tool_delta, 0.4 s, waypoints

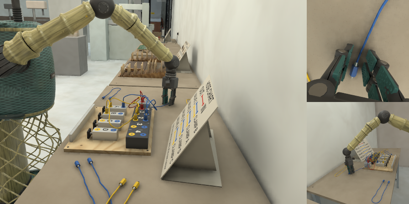R 103 481 1394, -4 100 -5, -85 -1 53, 30. Base. Camera 501, 1 33 94, 100 -3 0

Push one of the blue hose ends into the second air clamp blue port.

R500501500500500500477
